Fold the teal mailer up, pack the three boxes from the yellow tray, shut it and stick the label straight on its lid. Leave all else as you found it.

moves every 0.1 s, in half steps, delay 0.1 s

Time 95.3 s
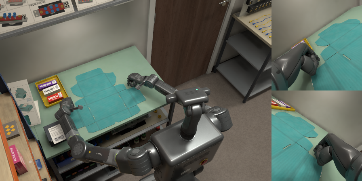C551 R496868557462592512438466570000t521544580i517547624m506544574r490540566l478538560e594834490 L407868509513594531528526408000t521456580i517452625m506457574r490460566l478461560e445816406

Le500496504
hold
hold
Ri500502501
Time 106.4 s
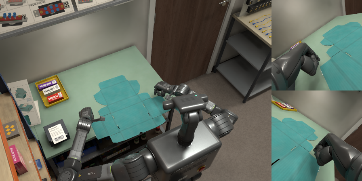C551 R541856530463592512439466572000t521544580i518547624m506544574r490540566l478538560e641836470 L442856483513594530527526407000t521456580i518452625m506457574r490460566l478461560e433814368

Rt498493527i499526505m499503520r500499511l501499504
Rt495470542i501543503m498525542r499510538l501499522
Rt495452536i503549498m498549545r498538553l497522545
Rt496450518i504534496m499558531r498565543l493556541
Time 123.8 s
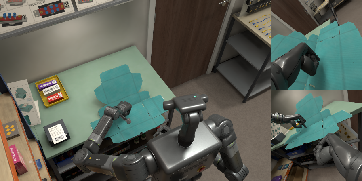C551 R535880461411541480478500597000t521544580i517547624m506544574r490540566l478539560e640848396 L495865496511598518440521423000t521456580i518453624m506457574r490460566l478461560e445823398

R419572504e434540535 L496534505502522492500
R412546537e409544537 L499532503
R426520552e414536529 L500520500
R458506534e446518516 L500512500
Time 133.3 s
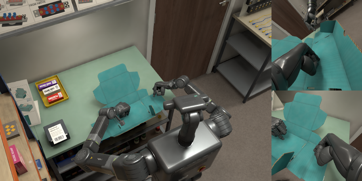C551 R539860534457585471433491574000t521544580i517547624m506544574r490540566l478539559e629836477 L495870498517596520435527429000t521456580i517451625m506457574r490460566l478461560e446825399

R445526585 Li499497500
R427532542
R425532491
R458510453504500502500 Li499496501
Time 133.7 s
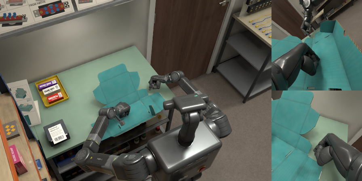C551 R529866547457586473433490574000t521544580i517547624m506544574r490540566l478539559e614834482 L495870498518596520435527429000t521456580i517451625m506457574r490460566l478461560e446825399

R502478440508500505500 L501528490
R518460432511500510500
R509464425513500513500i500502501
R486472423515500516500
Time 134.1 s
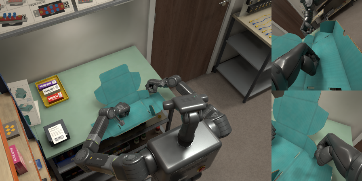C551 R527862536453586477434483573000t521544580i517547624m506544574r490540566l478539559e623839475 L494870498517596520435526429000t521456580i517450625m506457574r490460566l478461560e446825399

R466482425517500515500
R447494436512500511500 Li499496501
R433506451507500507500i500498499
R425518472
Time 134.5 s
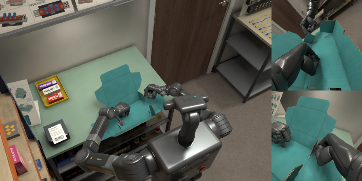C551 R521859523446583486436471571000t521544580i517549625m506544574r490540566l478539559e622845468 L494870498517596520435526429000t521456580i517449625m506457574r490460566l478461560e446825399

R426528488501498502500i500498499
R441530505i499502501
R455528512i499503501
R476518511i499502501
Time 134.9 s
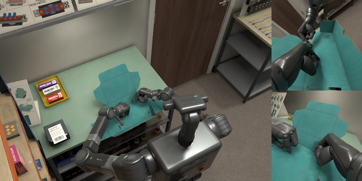C551 R508864521445582486436469570000t521544580i517548625m506544574r490540566l478539559e612847468 L494870498517596520435526429000t521456580i517449625m506457574r490460566l478461560e446825399

R493504504i500499500
R530480491500502500500
R559458481 Li500497500
R581450486499500498500
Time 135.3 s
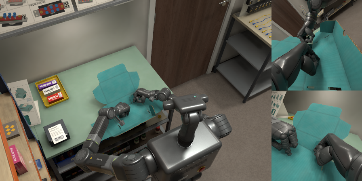C551 R509864520445582487436469571000t521544580i517547624m506544574r490540566l478539559e616847467 L494870498518596520435527429000t521456580i517449625m506457574r490460566l478461560e446825399

R588456500496500498500
R593466516493502500500e574480500
R596474524489506502500
R598486527488512508500
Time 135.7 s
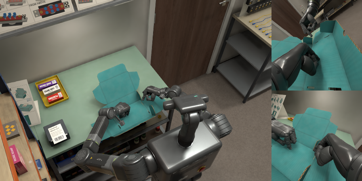C551 R526856521445582485437471572000t521544580i517548624m506544574r490540566l478539559e630844466 L494870498517596520435527429000t521456580i517450625m506457574r490460566l478461560e446825399

R598494530486518511500
R599500532484520515500
R593500530485520514500
R563502521490514511500
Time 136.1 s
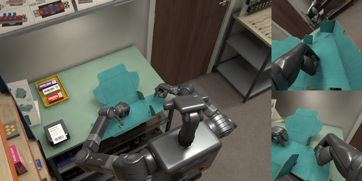C551 R545854526437576485448474581000t521544580i517548624m506544574r490540566l478539559e644841460 L494870498517596520435526429000t521456580i517450625m506457574r490460566l478461560e446825399

hold
R502500503
Li499496501
hold
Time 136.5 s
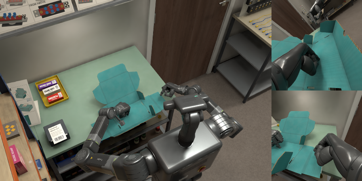C551 R550854528434573485453474584000t521544580i517548624m506544574r490540566l478539559e646840459 L494870498517596520435526429000t521456580i517450625m506457574r490460566l478461560e446825399

R493490497505492497500 L501514494
R485474491512480492500 L502492499
R479458485518468491500 L501468497494494499500
R476452482522464490500 L496440491494482490500i500498500
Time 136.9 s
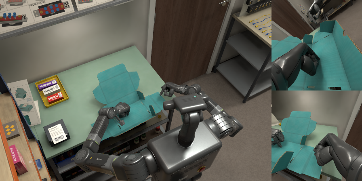C551 R549851527437576484446472579000t521544580i517548624m506544574r490540566l478539559e646838463 L495869498517597518434524429000t521456580i517449626m506457574r490460566l478461560e446824400

R474454478522464490500 L490426480492472484500i500502499
R468458473524464489500 L491424475491466479500i500503499
R461468468522464490500 L491434468491466479500i500501500
R451480465522464490500 L490450459489466479500
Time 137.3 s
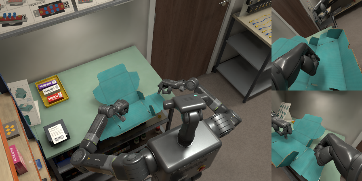C551 R544844523447583482427466559000t521544580i517548624m506544574r490540566l478539559e643834470 L493856495524596517452527417000t521456580i517454624m506457574r490460566l478461560e441821394

R445488462522464490500 L490466447487468480500
R442490461522464490500 L490476440487466480500e479488437
R442490461521464489500 L490480433487466480500
R441490460521464489500 L490482433487466480500
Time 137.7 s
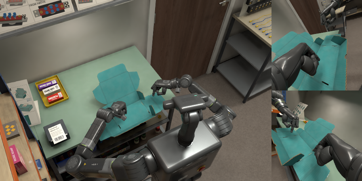C551 R534842516457589483413464534000t521544580i517548624m506544574r490540566l478539559e635833477 L492850485533593516475524406000t521456580i517452625m506457574r490460566l478461560e437819382

R440498458524464489500 L492488432487468480500
R435510458522464490500 L493494433487468480500
R445514466519472493500 L496500446490474485500
R469508482 L499500469495486492500
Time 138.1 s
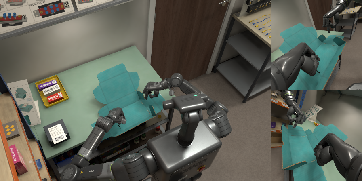C551 R522843509467594487405468508000t521544580i517548624m506544574r490540566l478539559e623832482 L490848472541590516499518402000t521456580i517452625m506457574r490460566l478461560e435817369

R491502494
R503500501500500500500
hold
R502498499
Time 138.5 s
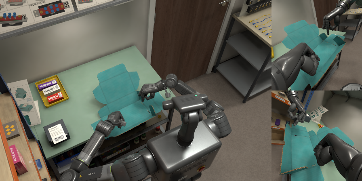C551 R520843507469594489405469503000t521544580i517548624m506544574r490540566l478539559e622832482 L490848470543589516503517401000t521456580i517452625m506457574r490460566l478461560e435817368

Le511520498
Le524542497
Le536558496
Le541562497
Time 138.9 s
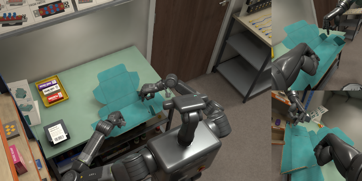C551 R519843507469594489405469503000t521544580i517548624m506544574r490540566l478539559e622833482 L490848470543589516503517401000t521456580i517452625m506457574r490460566l478461560e439824367

Le548564500
Le552564503
Le555560505
hold
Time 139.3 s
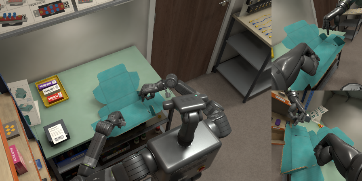C551 R519843507469594489405469503000t521544580i517548624m506544574r490540566l478539559e622833482 L490848470543589516503517401000t521456580i517452625m506457574r490460566l478461560e448836367

Le521520503
hold
hold
hold
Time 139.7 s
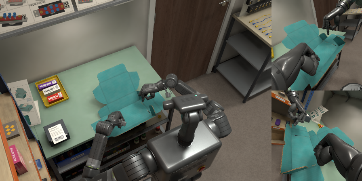C551 R520843507469594489405469503000t521544580i517548624m506544574r490540566l478539559e622832482 L490848470543589516503517401000t521456580i517452625m506457574r490460566l478461560e451838368

R468522483508486497500 L500502474495486492500
R435546468516474492500 L498506449490474485500
R418566458520468490500 L496512431487466480500
R427574461516474492500 L496512431488466481500
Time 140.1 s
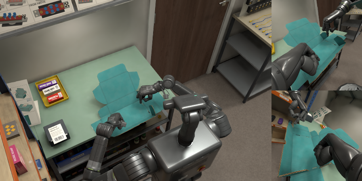C551 R512849504473596492404472491000t521544580i517548624m506544574r490540566l478539559e613834483 L490849464546587517514512402000t521456580i517452625m506457574r490460566l478461560e452838359

R452594469511484495500 L498514430487466480500
R475604480 L501512435488470481500
R494582490 L504508457492480488500
R500546496 L504502483
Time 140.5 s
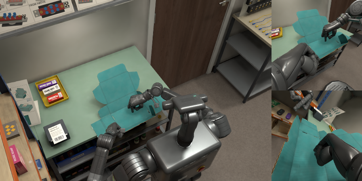C551 R503867499477597495405477480000t521544580i517548624m506544574r490540566l478539559e607839479 L489851451553582521536501407000t521456580i517452625m506457574r490460566l478461560e456837344

R501516502
R504512502500500500500
hold
hold
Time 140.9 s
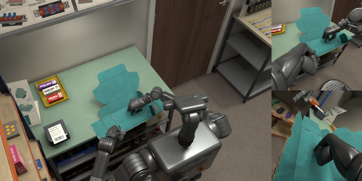C551 R503869499475597495405475480000t521544580i517547624m506544574r490540566l478539559e607839478 L490851450553582522537501407000t521456580i517452625m506457574r490460566l478461560e456837344

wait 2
L499500503
L500502504
Ri500502501
hold
Ri500503501
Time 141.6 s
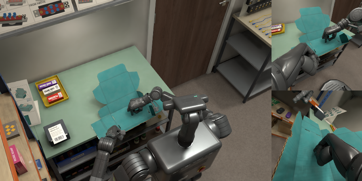C551 R503869499475597495405475480000t521544580i518547624m506544574r490540566l478539559e607839478 L490852451553582522537501407000t521456580i517452625m506457574r490460566l478461560e457838344

Ri499503501
R503512501
R503516501
R504518502i499504501
R504520502
hold
Ri499505502
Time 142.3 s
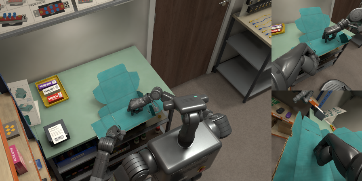C551 R503870499475597495405475480000t521544580i517546624m506544574r490540566l478539559e607839478 L490851450553582522537501407000t521456580i517452625m506457574r490460566l478461560e457838344

hold
hold
L476528503
R504524502i499504501 L457560504
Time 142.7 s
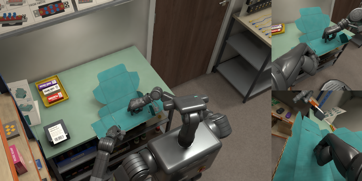C551 R503869499475597495405474480000t521544580i517547624m506544574r490540566l478539559e607839478 L489853450553582522537501407000t521456580i517452625m506457574r490460566l478461560e457837344

Ri499503501 L454586506
L467584512
L467544526
Ri499505501 L459496543
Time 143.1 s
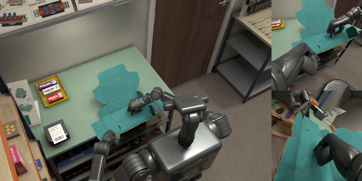C551 R503869499475597496405474480000t521544580i517547624m506544574r490540566l478539559e607839478 L482866452553582522537501407000t521456580i518458622m506457573r490460566l478461560e457837341

R503526501i499505501 L460472564497500499500i499495502m500499502
L476466577i499496502
Ri499504502 L500470581497500499500i499496501
L520476580493500500500
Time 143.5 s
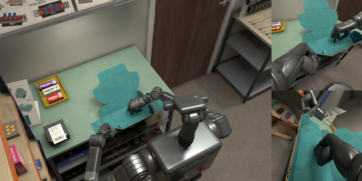C551 R503869499474597495405474480000t521544580i517547624m506544574r490540566l478539559e607839478 L476861465554582521537500407000t521456580i517453624m506456575r490460566l478461560e454839355

Ri499506502 L540488574486500497500
R506526501i499504501 L557498563478500495500i499496501
L570512546475500495500
Ri499505502 L574520526476500496500
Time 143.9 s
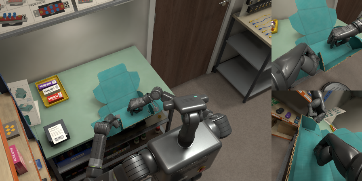C551 R503869499474597495405474480000t521544580i517547624m506544574r490540566l478539559e607839478 L487860476556582511537487408000t521456580i517453624m506456575r490460566l478461560e457843374

Ri499504501 L567526504483500496500i499495502
Ri499503501 L555528493489500498500
Ri500501500 L532520491
Ri499502501 L509504499500500500500i500498501
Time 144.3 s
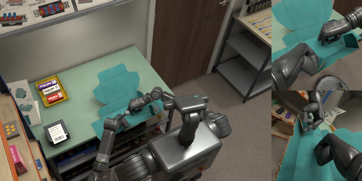C551 R503869499474597495406474480000t521544580i517548624m506544574r490540566l478539559e607839478 L498865475557582504536479409000t521456580i517449626m506456575r490460566l478461560e462846378

Ri500500501 L466480514508500502500i500498501
L431458525514500503500
Ri500497499 L404452517519498504500i500501500
Ri500500499 L395458499523498507500i500504499
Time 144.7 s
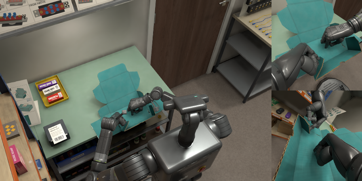C551 R503870499474597495406474480000t521544580i517546624m506544574r490540566l478539559e607839478 L487859479556582510537487408000t521456580i517447626m506456575r490460566l478461560e457843378

L389480490523500509500i500505499
L388496496520500513500
Ri500502500 L389512505516500514500
Ri499503501 L390520514512500516500
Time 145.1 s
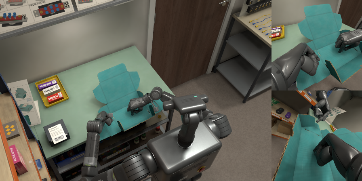C551 R503870499474597495405474480000t521544580i518545623m506544574r490540566l478539559e607839478 L466857478550584522537502407000t521456580i517452625m506456575r490460566l478461560e451838369

L399524532511500514500
L409524551509498511500
L426526574
L445528588
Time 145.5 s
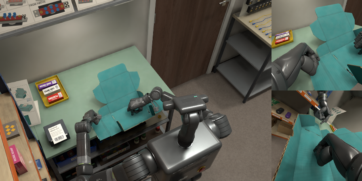C551 R503870499475597496405474480000t521544580i518546624m506544574r490540566l478539559e607839478 L448862486544586527537510408000t521456580i517452625m506456575r490460566l478461560e449836375

Ri499503501 L493536585
L538538566499500503500
Ri499504501 L556512521502500503500
L553476478508500505500i500502500
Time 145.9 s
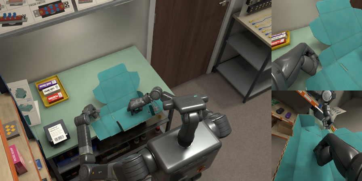C551 R503870499474597495405474480000t521544580i518546624m506544574r490540566l478539559e607839478 L451868498543586527537511408000t521456580i517452625m506456575r490460566l478461560e453838387

Ri499504501 L551456458513498506500
Ri499503501 L564458463517500508500i500502499
L576468482520500509500
L581478500522500508500i500499501
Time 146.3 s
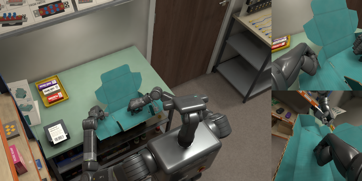C551 R503870499475597495405474480000t521544580i518546624m506544574r490540566l478539559e607839478 L463859492538584538536524410000t521456580i518454624m506456575r490460566l478461560e455842376

Ri499505502 L579494523517500504500
L574506541511502502500i500498501
Ri499506502 L557520556i499500500
L542530561501500502500i500501500
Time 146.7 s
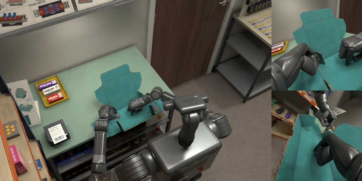C551 R503869499474597495405474480000t521544580i517547624m506544574r490540566l478539559e607839478 L476861499537582543535531412000t521456580i517453624m506456575r490460566l478461560e464848380

L522534557i500499500
Ri499506502 L511532543
L500520526
L497506507
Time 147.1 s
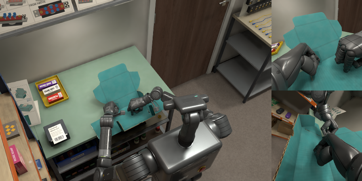C551 R503869499474597495406474480000t521544580i517547624m506544574r490540566l478539559e607839478 L479866506536582543535531412000t521456580i518454624m506456575r490460566l478461560e468849387

L495478474
L492454443
L476446425497500499500
L460452423496500498500i499498501
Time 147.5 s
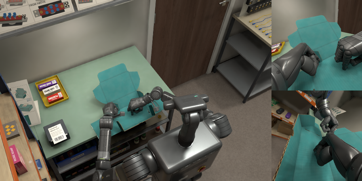C551 R503869499474597495406474480000t521544580i517547624m506544574r490540566l478539559e607839478 L477859498536583543536531412000t521456580i518454624m506456575r490460566l478461560e465848380

L444464424496498493500
L437476424498494489500
Ri499506502 L434488423502488484500
L433498422505482482500e493484404
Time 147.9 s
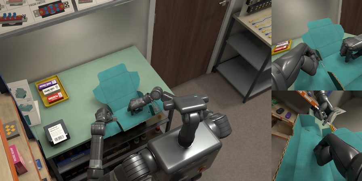C551 R503869499474597495405474480000t521544580i517547624m506544574r490540566l478539559e607839478 L466854483539581544541528413000t521456580i517452624m506456575r490460566l478461560e458844365

L432506420506480480500e504484402
L435506425507482481500
L457504452504488488500
L481502481501494494500
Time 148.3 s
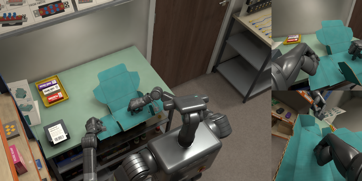C551 R503869499474597496405474480000t521544580i517547624m506544574r490540566l478539559e607839478 L454854469542574552554526420000t521456580i517452624m506456575r490460566l478461560e458840348

hold
hold
Ri498507502
hold
hold
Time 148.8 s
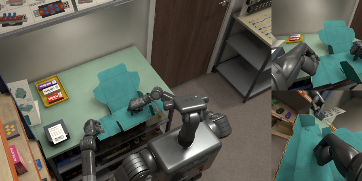C551 R503869499474597495405474480000t521544580i517548624m506544574r490540566l478539559e607839478 L454854469542574553555525420000t521456580i517452624m506456575r490460566l478461560e458840348

L498502504
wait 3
L495510489502490492500
Ri498507502 L491518475505478482500
L491526463507472477500
L491524463507470477500
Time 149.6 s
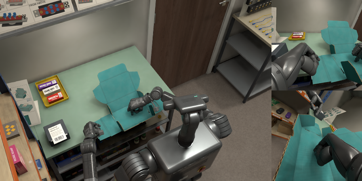C551 R503869499474597495405474480000t521544580i517548624m506544574r490540566l478539559e607839478 L453857465543568559565522428000t521456580i517452624m506456575r490460566l478461560e465843343

L489524464505472478500
L490524466505472478500
L490526466504472476500
L491528463505470475500
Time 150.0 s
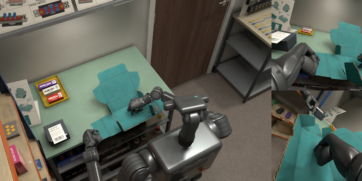C551 R503869499474597495405474480000t521544580i517548624m506544574r490540566l478539559e607839478 L451861458540560569580513442000t521456580i517452624m506456575r490460566l478461560e478847337

Ri499507501 L491540460507470477500
L496558460505472478500
L503580472504478483500
Ri498509503 L512586490504484488500
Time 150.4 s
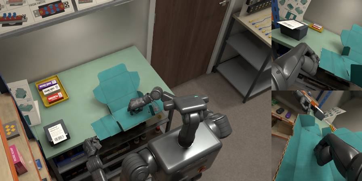C551 R503870499474597495405474480000t521544580i517549624m506544574r490540566l478539559e607839478 L450871450535552578591502458000t521456580i517452624m506456575r490460566l478461560e492850334

Ri499502501 L530562517
Ri499501501 L543522534500496496500
Ri500499500 L537470536
Ri500499500 L525436524e528512522
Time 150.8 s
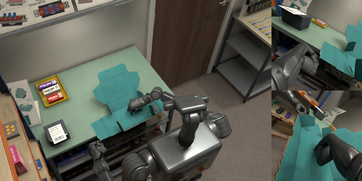C551 R503869499474597495406474480000t521544580i517547624m506544574r490540566l478539559e607839478 L457877454534550580592499462000t521456580i517452624m506456575r490460566l478461560e502854339

Ri499502501 L520418520e506508513
Ri500501500 L525418524e495508515
Ri500499500 L533422533e488508522
Ri500498499 L538424540e482508528
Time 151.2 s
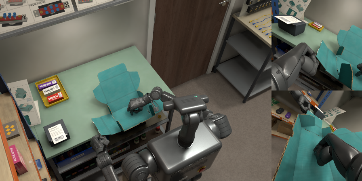C551 R503869499474597496405474480000t521544580i517547624m506544574r490540566l478539559e607839478 L461861458533550580592500462000t521456580i517452625m506456575r490460566l478461560e502855342

L544430543e485510536
Ri501496498 L548436545e487512542
L556448550e486512545
L560458552e481510545
